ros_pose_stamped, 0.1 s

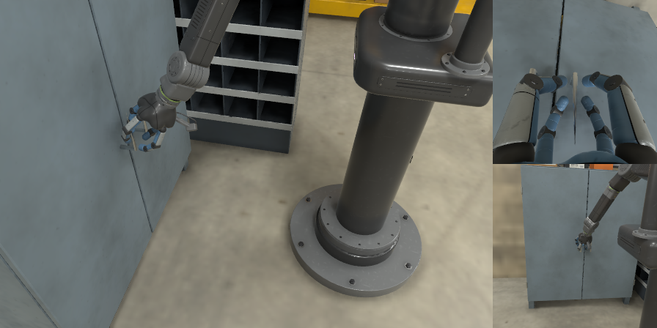R 654 235 581, 59 11 -80, 42 80 42, 38, tips 0 -28 146, 27 0 147, 0 27 147, -27 0 147. Camera 221 938 1252, 14 -70 -70, -98 -21 1
pose: {position: {x: 0.6539, y: 0.2352, z: 0.5812}, orientation: {x: 0.279, y: 0.907, z: 0.148, w: 0.279}}
gripper: {position: 0.0383}
thumb: {thumb_x: 0.0000, thumb_y: -0.0275, thumb_z: 0.1463}
index: {index_x: 0.0268, index_y: 0.0000, index_z: 0.1465}
middle: {middle_x: 0.0000, middle_y: 0.0268, middle_z: 0.1465}
ring: {ring_x: -0.0266, ring_y: 0.0000, ring_z: 0.1466}

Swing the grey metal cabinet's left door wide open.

pose: {position: {x: 0.6726, y: 0.2392, z: 0.5801}, orientation: {x: 0.279, y: 0.907, z: 0.148, w: 0.280}}
gripper: {position: 0.0305}
thumb: {thumb_x: 0.0000, thumb_y: -0.0235, thumb_z: 0.1463}
index: {index_x: 0.0218, index_y: 0.0000, index_z: 0.1465}
middle: {middle_x: 0.0000, middle_y: 0.0218, middle_z: 0.1465}
ring: {ring_x: -0.0216, ring_y: 0.0000, ring_z: 0.1466}
